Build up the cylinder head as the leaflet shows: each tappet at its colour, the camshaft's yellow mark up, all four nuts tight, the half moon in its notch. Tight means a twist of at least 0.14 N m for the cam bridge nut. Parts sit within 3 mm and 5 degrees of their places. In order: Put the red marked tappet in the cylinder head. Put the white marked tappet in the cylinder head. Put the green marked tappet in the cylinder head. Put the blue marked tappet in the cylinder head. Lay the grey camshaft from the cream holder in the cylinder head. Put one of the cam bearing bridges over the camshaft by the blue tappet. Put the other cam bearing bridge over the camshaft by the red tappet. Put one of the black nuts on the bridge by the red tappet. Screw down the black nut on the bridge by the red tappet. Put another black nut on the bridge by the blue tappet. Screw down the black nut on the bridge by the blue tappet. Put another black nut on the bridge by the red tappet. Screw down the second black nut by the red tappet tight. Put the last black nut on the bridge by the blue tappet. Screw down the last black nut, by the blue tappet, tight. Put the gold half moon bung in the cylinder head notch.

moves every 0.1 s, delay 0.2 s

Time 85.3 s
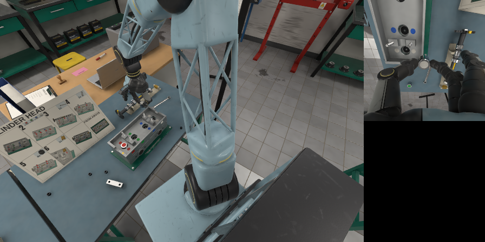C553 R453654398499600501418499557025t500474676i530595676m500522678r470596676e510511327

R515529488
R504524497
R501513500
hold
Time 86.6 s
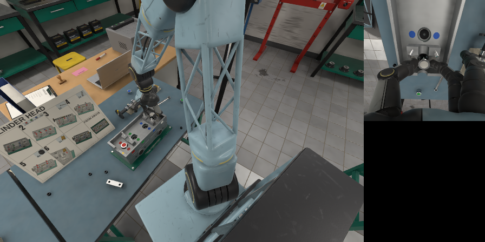C553 R462667391499600501418499557025t500474676i530595676m500522678r470595677e510511329

R501505499
R501505499
R500504500
hold
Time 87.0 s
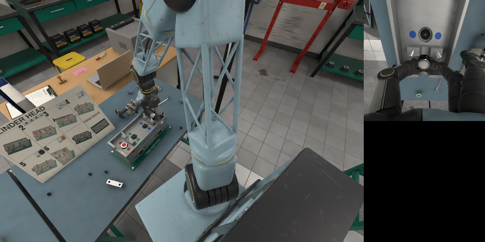C553 R462669390499600500418499557025t500474676i530595676m500523678r470595677e510512330

hold
hold
Rt500507498m500488496
Rt500502499m500496499
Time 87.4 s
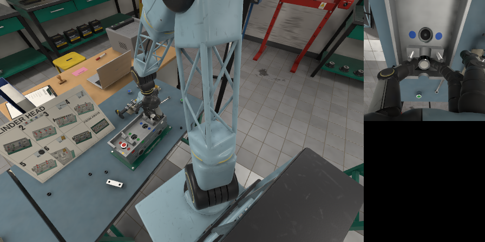C553 R462670390499600500418499557025t500474676i530595676m500523678r470595677e510512331

Rt500499500m500501500
hold
Rt500499500
Rt500499500m500500499
Rt500497500m500502500
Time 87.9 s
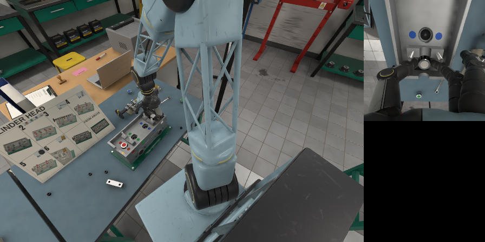C553 R462670390499600500418499557029t500473676i530595676m500525678r470595677e510512331

Rt500494500i500510495m500506500r500510495
Rt500495500i500517491r500517491
Rt500498500i500517490m500503500r500523486
R500498500i500516489
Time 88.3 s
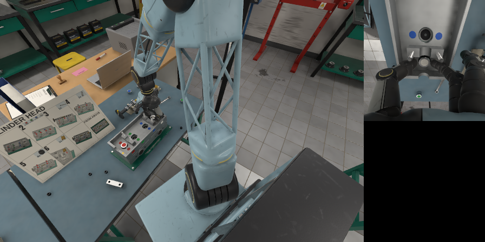C553 R462670390499600500418499557036t500469676i530600674m500528678r470600674e510512331

R500487500i500514490r500510492
R502475502i500511492r500506494
R509467510500504500500r500505496
R517468522500508500500i500502498r500503497
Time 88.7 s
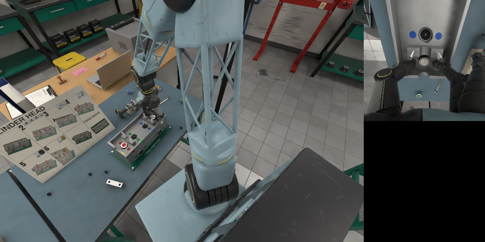C553 R462666390499600500418499557039t500468676i530621660m500530678r470619662e512510326

R525485533500511500500r500503497
R530505539499512500500i500502498r500505496
R533519542499512500500i500503497r500503497
R533522543500512500500e506513537
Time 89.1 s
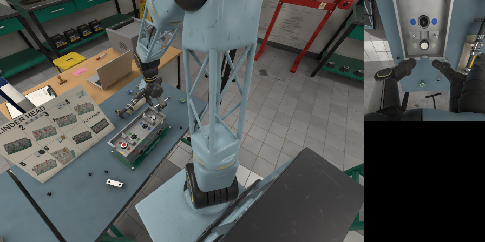C553 R470657401499600501425498566039t500468676i530622659m500530678r470618663e515510327

R533522541501512499500r500505496e507514537
R532522541501512499500r500507494e506516536
R532523541501512500500i500504496
R532522541500512500500r500505496
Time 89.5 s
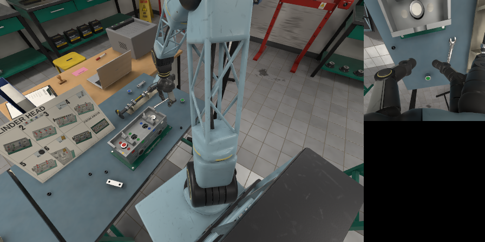C553 R483664415499600500436499577039t500468676i530622659m500530678r470617663e517514339

R532522541500512499500
R531522540501511499500
R526519534501509500500
R520514525501506500500
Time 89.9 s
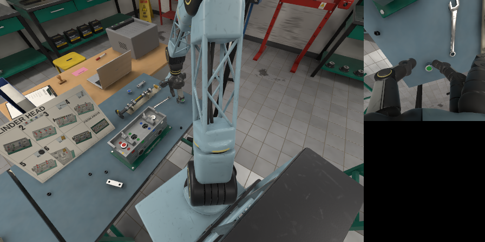C553 R496674432499600499450500587039t500468676i530622659m500530678r470624658e519522353

R511507514
R503502505
hold
hold
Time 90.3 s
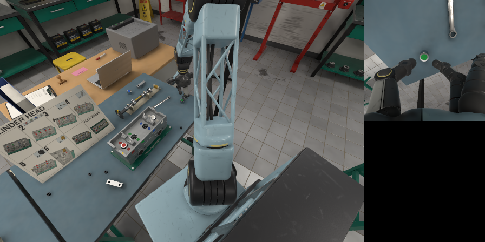C553 R505680443499600499459500591039t500468676i530622659m500530678r470625657e522528362

hold
hold
hold
R500507499500501500500
R499515498
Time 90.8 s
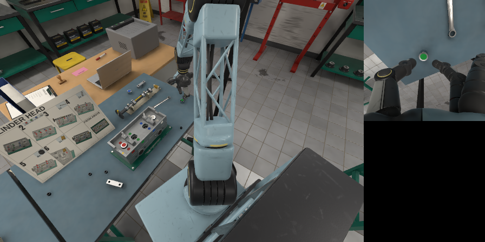C553 R505680443500600500459500591039t500468676i530622659m500530678r470625657e522528363

R499521498
R500521499
R501517499
R500512499
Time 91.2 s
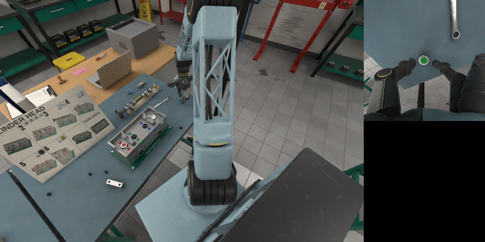C553 R505687443500600500459500591039t500468676i530622659m500530678r470625657e521531367

R500506500
hold
hold
hold
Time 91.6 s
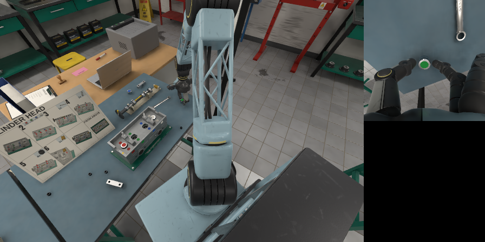C553 R505691443500600500459500591039t500468676i530622659m500530678r470625657e521533368

hold
Rt500503500i500503498m500496500
Rt500505500m500495500
Rt500505500m500495500
Rt500505500m500495500
Rt500505500m500495500
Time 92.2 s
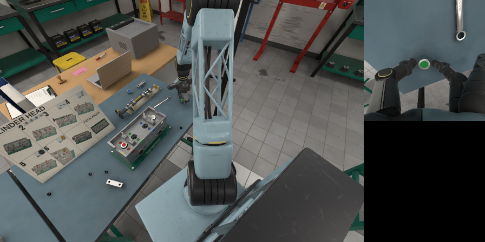C553 R505691443500600500459500591034t500470676i530623658m500527678r470625657e521533368

Rt500501500m500499500
Rt500503499i500498502m500494498r500498502
Rt500507498i500493506m500488496r500494505
Rt500509496i500493506m500485494r500493506
Rt500509497i500492506r500492506
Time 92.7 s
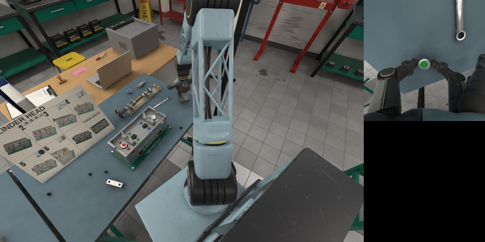C553 R505691443500600500459500591027t500473676i530624658m500524678r470624658e521533368

R499494498t500510497i500492506m500485495r500492506
R496483494i500492506r500492506
R490472486500498500500i500492505r500492505
R482465476500495500500i500492505r500492505
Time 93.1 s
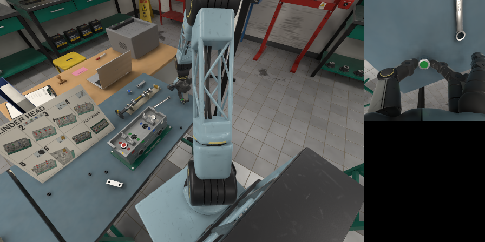C553 R504689442500600500459500591025t500474675i530614666m500522678r470614666e521532368

R476464469500493500500i500492505r500492505
R474464466500492499500i500492505r500492505
R474465465499492499500i500493504r500493504
R474465465499492500500
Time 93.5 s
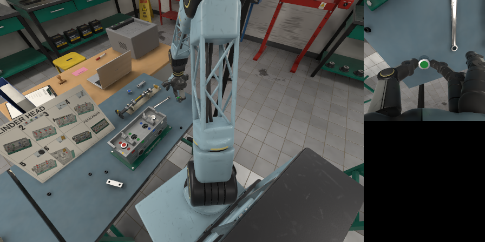C553 R497675432500600501453499588025t500474675i530604672m500523678r470604672e519523356

R473465465499493500500
R473465465499493500500
R473467464499492500500i500498500r500498501
R472469463499492500500
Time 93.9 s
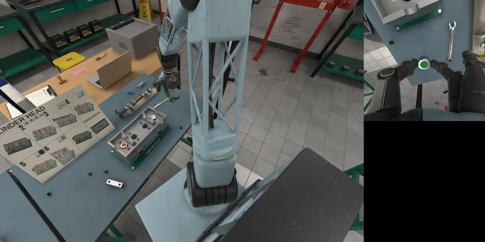C553 R486660418500600501444499583025t500474675i530599675m500523678r470599675e517514338

R471475461499492500500i500498501
R468482459499492500500
R468491457499492500500
R467500456499493500500
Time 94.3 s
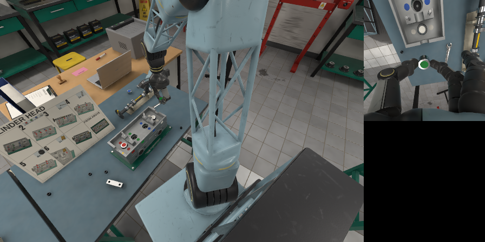C553 R474649402500600501435499576025t500474675i530596676m500523678r470597676e516508321

R467507456499493500500
R468512457499492500500
R468513458499492500500
R468514457499493501500
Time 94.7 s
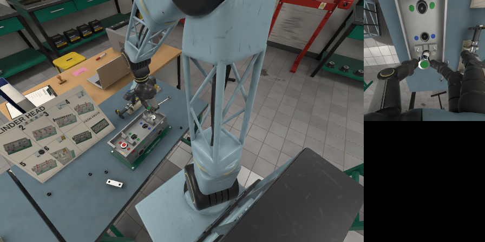C553 R458650382501600501426500567025t500474675i530596676m500523678r470597676e513506311

R468516458499493501500
R471520460499493500500
R477525469499495500500
R486528482
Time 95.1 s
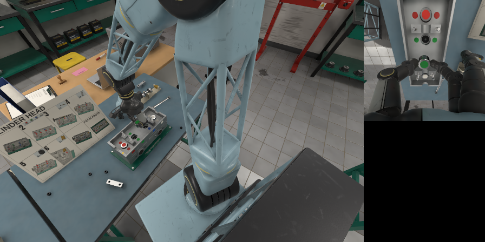C553 R444657365501600500419500559025t500474675i530596676m500523678r470597676e509507312

R495522493
R499511498
hold
hold
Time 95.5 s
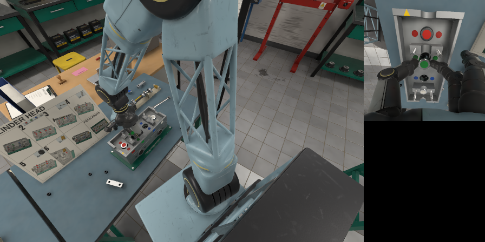C553 R441666359501600500418501558025t500474675i530596676m500523678r470597676e504509317

hold
hold
R500501500500500501500e503500503
R500502501
R500504502500500501500
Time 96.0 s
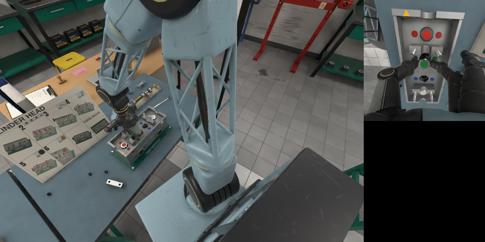C553 R441666360500600500418500558025t500474675i530596676m500523678r470597676e504509317

R499504501501500501500
R499504501501500501500
R499504500
R500505500
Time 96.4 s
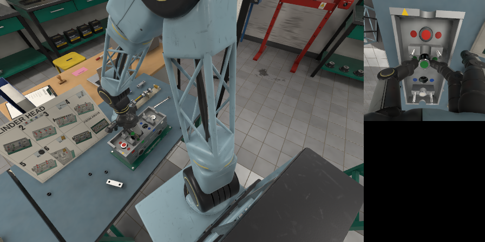C553 R440667360499600500418499557025t500474675i530596676m500523678r470597676e505509319

R500505500
R500503500
hold
hold
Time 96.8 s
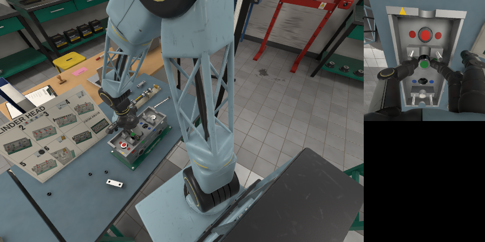C553 R440669360498600501418498557025t500474675i530596676m500523678r470597676e504510320

hold
hold
Rt500505499m500492498
Rt500499500m500499500
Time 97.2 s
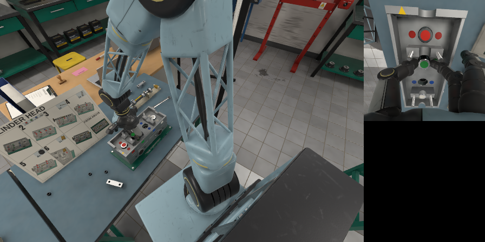C553 R440669360498600501418498557025t500474676i530596676m500523678r470597676e503510321

Rm500501500
hold
Rt500499500m500501500
hold
Rt500495500i500502499m500505500r500502499
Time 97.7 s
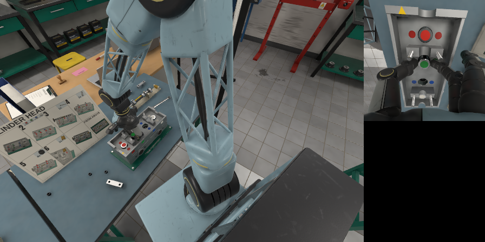C553 R440669360498600501418498557029t500473676i530596676m500525678r470597676e503510321

Ri500515492r500514492
Rt500497500i500517490r500520487
Ri500516490r500519487
R500494500i500513490r500513490
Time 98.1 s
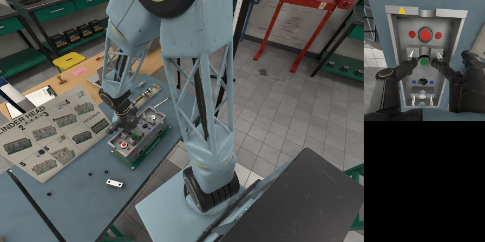C553 R440669360498600501418498557036t500469676i530600674m500528678r470601674e503510321

R500483500i500512491r500508493
R498473509i500509493r500505496
R493468523r500503497
R488474538r500502499
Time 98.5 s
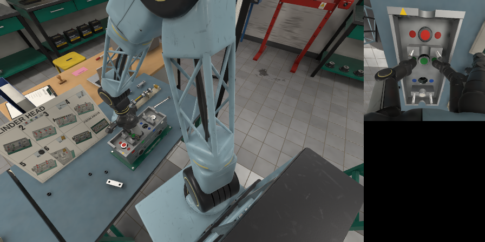C553 R440665360498600501418498557038t500468676i530621660m500530678r470622659e506508316

R486485546
R485494550i500501499
R484498552
R484500552500500500500
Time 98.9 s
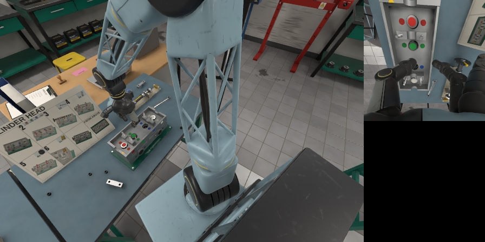C553 R436656376499600500418499557038t500468676i530623658m500530678r470625657e505510324

R484500552i500502498
R484502551
R484504551
R484507551e489522538
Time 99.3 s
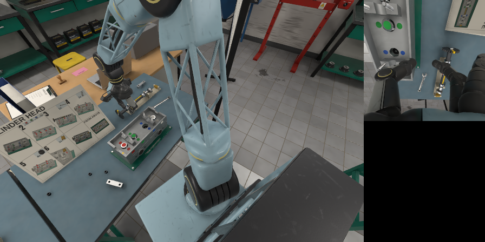C553 R430655395499600500418499557038t500468676i530623659m500530678r470625657e501515335

R485510551
R485514550
R484518548
R485520547
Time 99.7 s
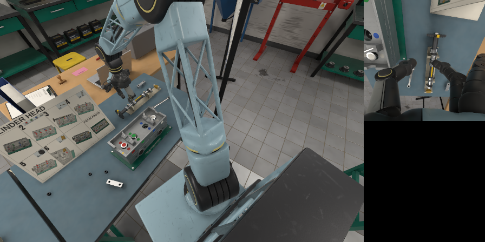C553 R423659419499600499418500558038t500468676i530623659m500530678r470625657e494527355

R486521547
R486522547501501500500
R485522547
R485522547
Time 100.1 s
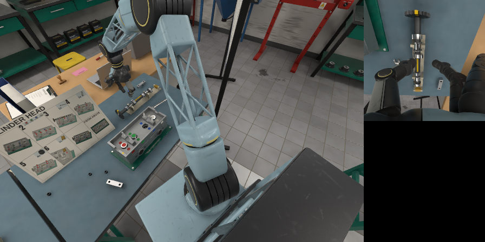C553 R417667439500600499418500558038t500468676i530623659m500530678r470625657e487541370

R485522546
R486520541
R488516534
R493509522
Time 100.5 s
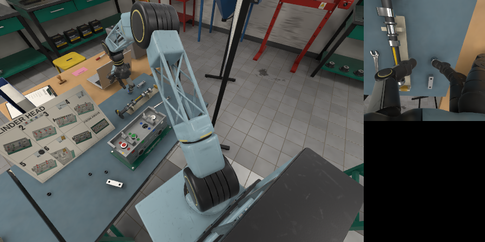C553 R412675456500600499419501558038t500468676i530623659m500530678r470625657e482554379

R497504510
hold
hold
hold
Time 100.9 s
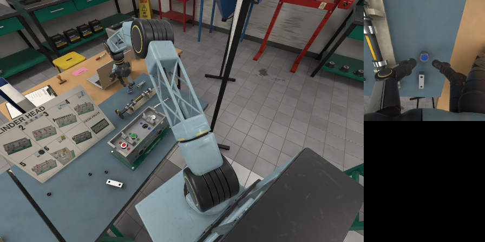C553 R409680466500600499419500558038t500468676i530623659m500530678r470625657e478564385

hold
R501507500
R501514500
R500520500
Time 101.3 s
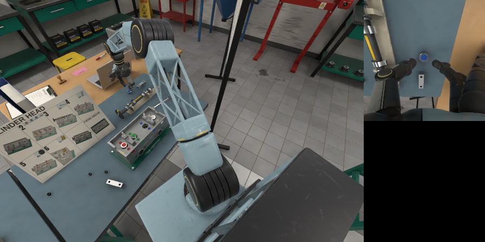C553 R409681466500600500419500558038t500468676i530623659m500530678r470625657e478564385

R500520500
R500518500
R500512500
R499505500500500500500
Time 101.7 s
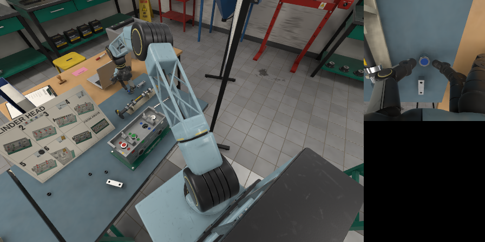C553 R409689466500600500419500558038t500468676i530623659m500530678r470625657e477567387

hold
R500500500
hold
hold
hold
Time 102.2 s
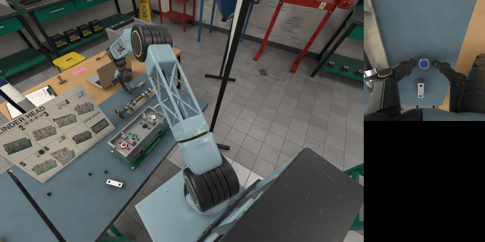C553 R409691466500600500419500558038t500468676i530623659m500530678r470625657e477569387

Rt500504500i500502498m500496500
R500501500t500505500m500494500
Rt500505500m500494500
Rt500505500m500494500
Rt500505500m500494500
Rt500502499m500495498r500499501
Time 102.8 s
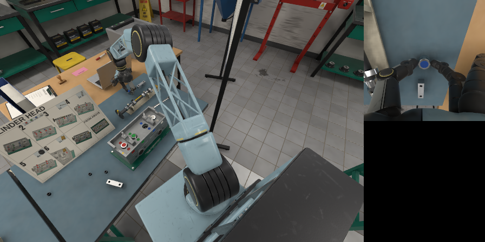C553 R409691466500600500419500558030t500472676i530622660m500525678r470625657e477569387

Rt500506498i500499500m500490496r500496504
Rt500509497i500495504m500485494r500493506
R500493499t500510497i500493506r500492507
R501482498t500511497i500494504m500485495r500490507
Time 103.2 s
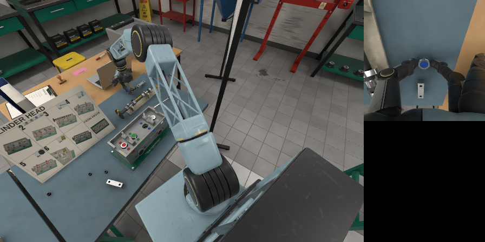C553 R409691466500600500419500558026t500473676i530619662m500523678r470623659e477569387

R505470490i500495503r500493505e511478491
R511462478i500496503r500494504
R517462468i500492505r500492505
R519465461
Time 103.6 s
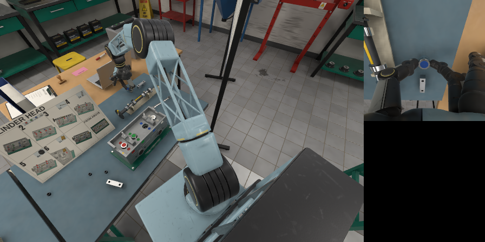C553 R411681462500600500419500558025t500474676i530610668m500523678r470610668e481560383

R520470458i500497502r500494503
R521471457i500497501r500495502
R522471457i500498501r500495502
R522471457499499499500r500495503
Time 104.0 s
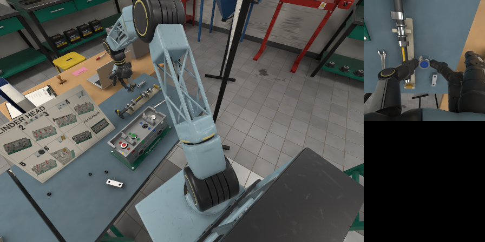C553 R419667445499600501419499558025t500474676i530604673m500523678r470602673e489541370

R522473456i500497501r500494503
R522475455
R523479454i500497501r500498500
R524482453i500496502r500499500
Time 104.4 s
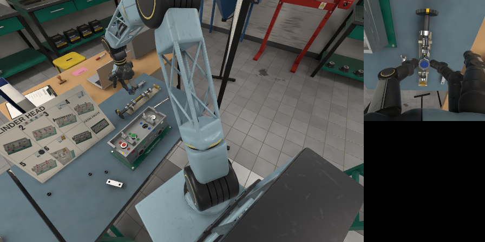C553 R427657430500600501418499557025t500474676i530600674m500523678r470596676e495529358

R524487452
R524490452
R525493451
R525494451
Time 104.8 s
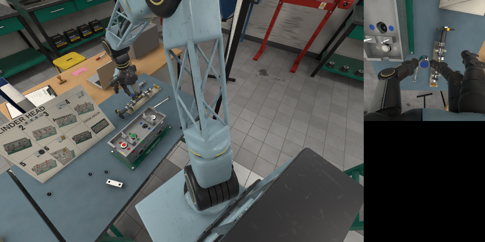C553 R437650408499600501418499557025t500474676i530596676m500523678r470594676e504515337

R525498451
R524503451
R522514457
R517529467
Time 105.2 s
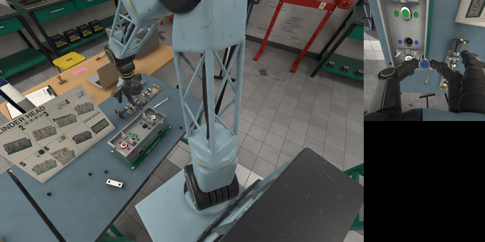C553 R447649387499600501418499557025t500474676i530596676m500523678r470594676e510508319

R510538480
R504536491e494507524
R502525497
R501511500
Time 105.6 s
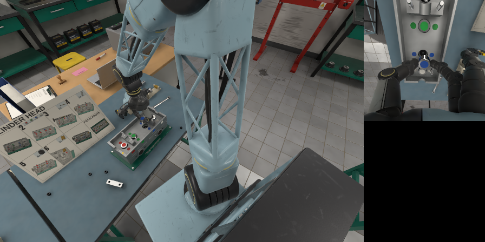C553 R452661377500600500418500557025t500474676i530595676m500523678r470594676e510508318

hold
hold
R500500501
hold
